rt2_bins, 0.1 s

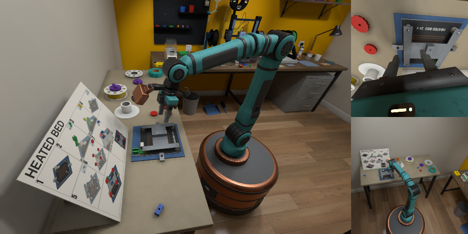R 542 301 93, 16 11 -98, -57 82 0, 55. Camera 424 907 563, 8 -79 -61, -99 -14 6

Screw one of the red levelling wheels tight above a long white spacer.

0 128 109 128 124 132 148 127
